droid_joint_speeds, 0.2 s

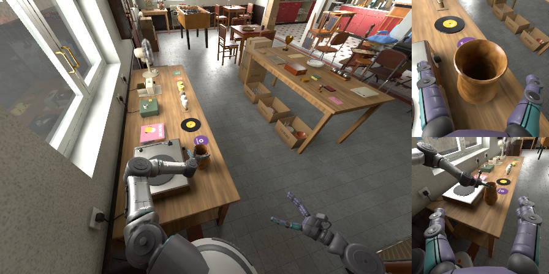R joints 142 78 41 135 -16 -20 21, 284 -96 1170, 31 92 -23, 95 -31 2, 83, tips 0 -50 96, 8 49 97, -8 49 97. L joints 87 60 61 100 6 51 18, 458 313 963, 84 25 -48, 29 -96 0, 83, tips 0 60 90, 8 -61 91, -8 -61 91. Torso joints 402. Camera 49 38 1640, 59 33 -74, 49 -87 0

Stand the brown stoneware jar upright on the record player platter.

[0.01, 0.00, 0.00, 0.00, 0.00, 0.00, 0.00, 0.00, 0.000, 0.000, 0.000, 0.000, 0.000, 0.000, 0.000, 0.000, 0.000, -0.25, -0.39, 0.02, -0.76, -0.09, -0.37, 0.22, 0.00, 0.000, 0.000, 0.000, 0.000, 0.000, 0.000, 0.000, 0.000, 0.000, 0.000]
